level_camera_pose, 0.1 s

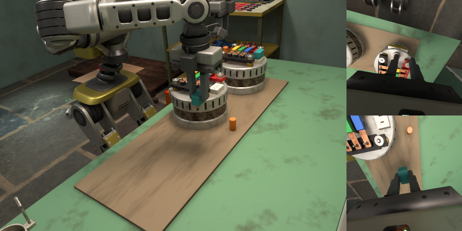R 30 331 639, 0 100 0, 82 0 -57, 22. L 151 307 1064, 0 100 0, 60 -1 80, 29. Base. Camera 1338, -5 52 85, 99 10 0
R507583410500600500582500443022 L538577516500600500560499580029 B500500500

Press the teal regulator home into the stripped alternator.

R513578421500600500581500442013
